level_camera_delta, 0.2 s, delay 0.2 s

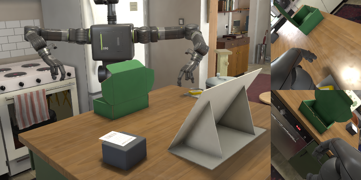R -462 367 1572, 0 100 0, 86 0 -50, 43, tips 15 18 124, 23 76 126, 6 76 125, -10 40 66, -22 39 59. L 288 442 1628, 0 100 0, 83 1 56, 94, tips 15 8 124, 24 -101 125, 7 -101 125, -10 -40 66, -21 -39 59. Base. Camera 521, -1 28 96, 100 4 0

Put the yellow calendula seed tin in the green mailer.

R500500500500500500501t500500500i500500500r500500500l500500500 L558511507500531500500t500500500i500500500m500500500r500500500l500500500 B500500500
